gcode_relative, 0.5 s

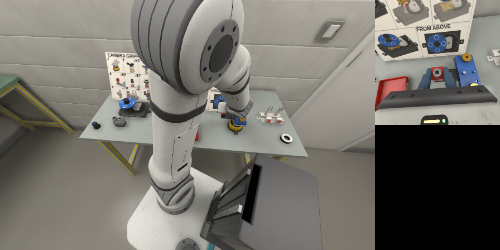R 11 -443 138, 27 -62 -74, -92 -39 -1, 29. Base. Head -62 52. Camera -41 83 632, 29 -54 -79, -88 -47 0

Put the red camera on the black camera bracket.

G91 G1 X-4.1 Y-3.6 Z-8.4 A0.0 B0.0 C0.0 S0.0
